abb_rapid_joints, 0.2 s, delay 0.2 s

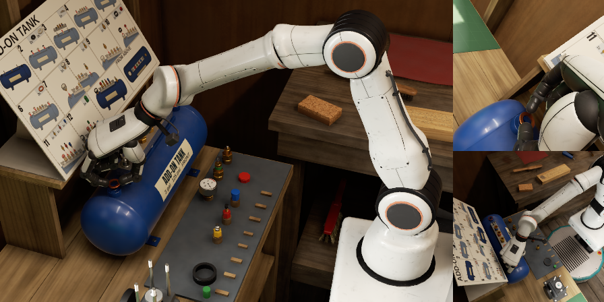R joints 8 19 103 35 32 -75, 715 -3 208, 9 -1 -100, 91 42 7, 9, tips 25 44 154, 26 85 157, 9 63 91, -15 60 81, -31 59 74. Torso joints 490. Base. Camera 187 1088 1263, 18 -76 -63, -97 -24 1
MoveAbsJ [8.0,18.9,102.5,35.3,32.4,-75.4], vmax, fine, tool0;
g_MoveTo 8.7;
Set_thumb [24.7,44.2,154.5];
Set_index [25.6,85.4,157.4];
Set_middle [8.9,63.0,91.5];
Set_ring [-14.5,59.6,81.3];
Set_little [-30.8,59.1,74.0];
Set_torso [489.6];
Set_base [0.0,0.0,0.0];

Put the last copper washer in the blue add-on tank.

MoveAbsJ [9.0,18.7,104.2,44.8,32.4,-89.2], vmax, fine, tool0;
g_MoveTo 0.0;
Set_thumb [24.7,47.8,153.0];
Set_index [26.4,80.5,155.2];
Set_middle [8.9,63.0,91.4];
Set_ring [-14.8,60.0,80.9];
Set_little [-30.3,59.0,74.1];
Set_base [0.0,0.1,0.0];
